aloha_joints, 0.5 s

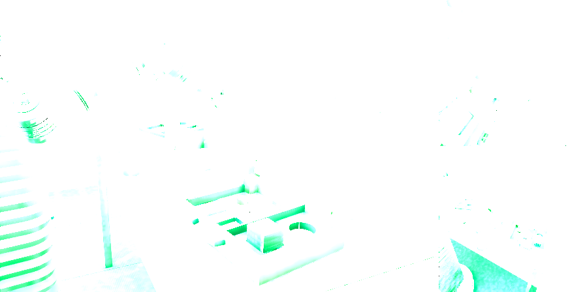R joints 24 60 96 38 -74 -18, 502 -602 248, 9 -54 -84, 99 17 0, 44, tips 15 7 125, 15 86 126, 6 45 62, -10 42 56, -22 42 51. Torso joints 376. Base. Camera 27 -1415 495, 48 82 -31, 87 -50 2
[0.419, 1.047, 1.672, 0.665, -1.285, -0.308, 0.46, 0.015, 0.007, 0.125, 0.015, 0.086, 0.126, 0.006, 0.045, 0.062, -0.010, 0.042, 0.056, -0.022, 0.042, 0.051, 0.376, 0.000, 0.000, 0.000]

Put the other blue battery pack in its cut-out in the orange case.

[0.421, 1.044, 1.673, 0.661, -1.288, -0.309, 0.30, 0.016, 0.024, 0.124, 0.016, 0.069, 0.125, 0.006, 0.044, 0.063, -0.010, 0.042, 0.057, -0.021, 0.042, 0.051, 0.376, 0.005, -0.002, -0.095]
